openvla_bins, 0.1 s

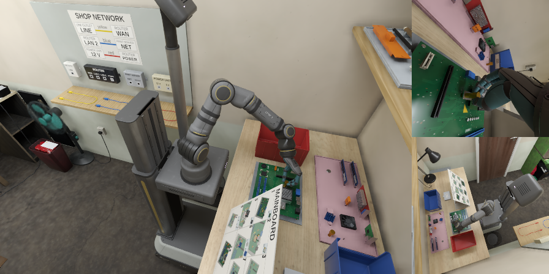R 347 191 899, -28 84 46, 62 53 -58, 8, tips 8 27 104, 20 46 104, 7 50 105. Base. Camera 839, -3 -72 -69

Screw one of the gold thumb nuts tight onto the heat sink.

128 128 128 129 139 138 0 129 128 128 128 128 128 128 127 127 128 128 128
